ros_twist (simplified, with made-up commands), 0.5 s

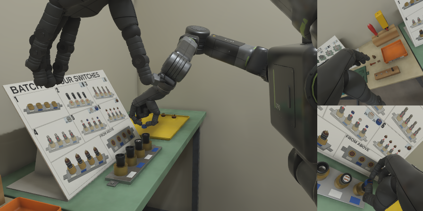R 481 -111 92, 1 0 -100, 95 -32 1, 6, tips 17 32 107, 18 60 108, 7 45 63, -10 43 56, -22 42 51. L 439 370 311, 0 0 -100, -100 0 0, 96, tips 15 12 123, 21 -106 124, 4 -106 125, -13 -107 122, -28 -104 102. Base. Camera 325 672 343, 13 -97 -22, -99 -13 -2

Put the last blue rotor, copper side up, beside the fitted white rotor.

right_twist: {linear: {x: 0.037, y: 0.161, z: -0.018}, angular: {x: 0.00, y: 0.00, z: -0.56}}
right_gripper: {position: 0.000}
right_thumb: {thumb_x: 0.000, thumb_y: -0.001, thumb_z: 0.002}
right_index: {index_x: 0.000, index_y: 0.000, index_z: 0.000}
right_middle: {middle_x: 0.000, middle_y: 0.000, middle_z: 0.000}
right_ring: {ring_x: 0.000, ring_y: 0.000, ring_z: 0.000}
right_little: {little_x: 0.000, little_y: 0.000, little_z: 0.000}
left_twist: {linear: {x: 0.000, y: 0.001, z: 0.000}, angular: {x: 0.00, y: 0.00, z: 0.00}}
left_gripper: {position: 0.096}
left_thumb: {thumb_x: 0.000, thumb_y: 0.000, thumb_z: 0.000}
left_index: {index_x: 0.000, index_y: 0.000, index_z: 0.000}
left_middle: {middle_x: 0.000, middle_y: 0.000, middle_z: 0.000}
left_ring: {ring_x: 0.000, ring_y: 0.000, ring_z: 0.000}
left_little: {little_x: 0.000, little_y: 0.000, little_z: 0.000}
cmd_vel: {linear: {x: 0.000, y: 0.000}, angular: {z: 0.000}}
